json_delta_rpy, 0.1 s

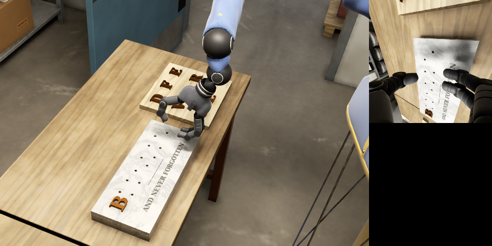R 689 -208 102, 48 3 -88, -82 35 -44, 51, tips 0 -38 161, 15 36 162, -15 36 162. Base. Camera 715 916 1182, -4 -73 -69, -100 -2 8

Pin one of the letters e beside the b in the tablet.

{"arm": {"position": {"x": -11.2, "y": -20.4, "z": -0.5}, "rotation": {"roll": -0.9, "pitch": 0.2, "yaw": -0.2}}}
